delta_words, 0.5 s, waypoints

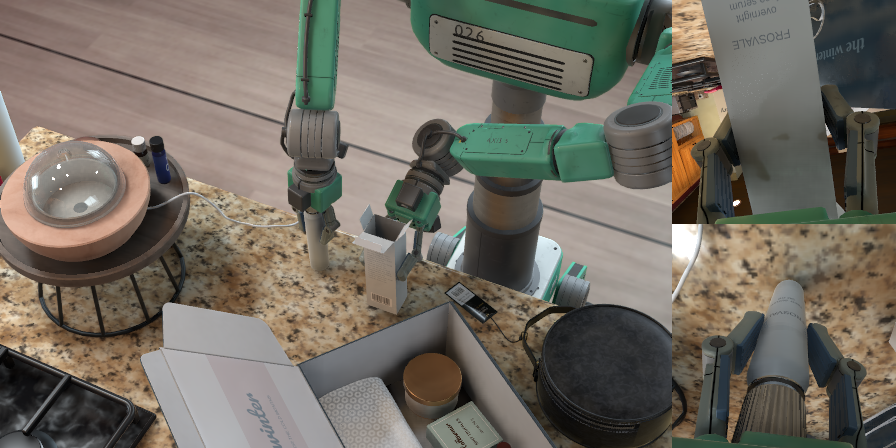R -76 1289 1161, -3 100 1, 75 3 -66, 33. L 33 1263 1059, -45 38 -81, 87 0 -49, 52. Camera 1386, -2 74 67, 100 3 0

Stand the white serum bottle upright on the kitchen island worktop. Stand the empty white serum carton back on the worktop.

R left 1 down 3 away 1 tipaway 2 tipleft 1 close 6 L right 0 close 3
